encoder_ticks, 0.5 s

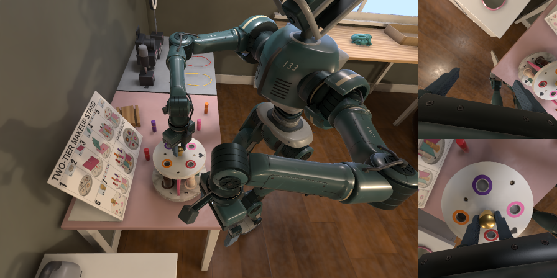R joints 89 10 -98 80 -90 83 137, 477 10 184, 0 -1 -100, -92 -40 0, 30. L joints 107 53 -98 83 -81 96 -151, 514 339 324, 0 0 -100, 0 -100 0, 110. Torso joints 445. Base. Camera 664 507 836, -35 -57 -74, -89 45 8
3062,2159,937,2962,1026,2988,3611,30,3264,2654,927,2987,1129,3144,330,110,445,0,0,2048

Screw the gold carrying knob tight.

3061,2154,938,2957,1023,2992,3911,0,3264,2654,927,2986,1129,3144,330,110,445,0,0,2048
